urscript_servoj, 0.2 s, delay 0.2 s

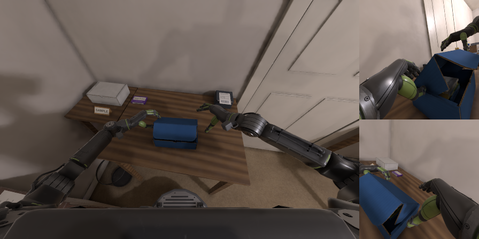R joints 34 59 -52 124 37 -35 55, 455 -116 948, 17 50 -85, 90 26 34, 96, tips 15 -10 124, 21 102 125, 4 103 125, -13 104 122, -28 102 104. L joints 21 38 -33 77 137 -46 -72, 501 130 868, 10 -80 -59, -63 41 -66, 36, tips 16 -27 123, 21 -78 125, 4 -77 125, -12 -78 122, -27 -80 109. Torso joints 450. Base. Head 0 52. Camera 97 -1 1411, 61 0 -79, 0 -100 0
servoj([0.5874, 1.0233, -0.9106, 2.1595, 0.6421, -0.6075, 0.9644]) # right
rq_move(0) # right
set_thumb([0.015, -0.010, 0.124]) # right
set_index([0.021, 0.102, 0.125]) # right
set_middle([0.004, 0.103, 0.125]) # right
set_ring([-0.013, 0.104, 0.122]) # right
set_little([-0.028, 0.102, 0.104]) # right
servoj([0.3699, 0.6570, -0.5758, 1.3409, 2.3920, -0.8048, -1.2618]) # left
rq_move(160) # left
set_thumb([0.016, -0.027, 0.123]) # left
set_index([0.021, -0.078, 0.125]) # left
set_middle([0.004, -0.077, 0.125]) # left
set_ring([-0.012, -0.078, 0.122]) # left
set_little([-0.027, -0.080, 0.109]) # left
set_torso([0.450])
set_base([0.000, 0.000, 0.0000])
set_head([-0.0014, 0.9092])

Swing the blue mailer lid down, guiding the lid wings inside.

servoj([0.7387, 0.8307, -0.9267, 2.2961, 0.5437, -1.2471, 1.1375]) # right
set_index([0.021, 0.103, 0.125]) # right
set_ring([-0.013, 0.103, 0.122]) # right
set_little([-0.028, 0.103, 0.104]) # right
servoj([0.3686, 0.6565, -0.5769, 1.3385, 2.3902, -0.8047, -1.2625]) # left
rq_move(89) # left
set_thumb([0.014, -0.002, 0.124]) # left
set_index([0.020, -0.082, 0.126]) # left
set_middle([0.004, -0.080, 0.125]) # left
set_ring([-0.012, -0.080, 0.121]) # left
set_little([-0.027, -0.083, 0.109]) # left
